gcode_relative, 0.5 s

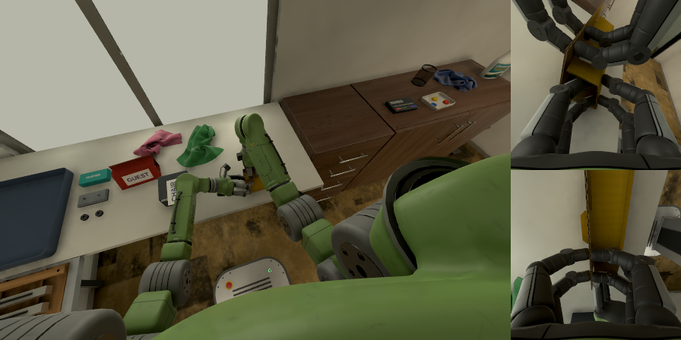R 496 -131 72, -3 0 -100, -100 -1 3, 0, tips 18 -13 130, 18 1 127, -18 1 127, -18 -14 130. L 453 -107 38, -2 -87 -49, -88 -21 42, 0, tips 18 13 144, 18 1 143, -18 -3 144, -18 9 145. Base. Head -18 58. Camera 97 -20 753, 50 -16 -85, -30 -95 0

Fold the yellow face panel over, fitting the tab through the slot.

T1 G91 G1 X-2.6 Y0.4 Z-0.9 A0.1 B-1.9 C0.0 S0.0
T2 G91 G1 X-0.8 Y-0.4 Z1.0 A0.1 B-0.2 C0.2 S0.0
T2 M100 (thumb) 0.0 5.1 3.6
T2 M100 (index) 0.0 -6.0 6.0
T2 M100 (middle) 0.0 -7.0 7.0
T2 M100 (ring) 0.0 8.1 6.5
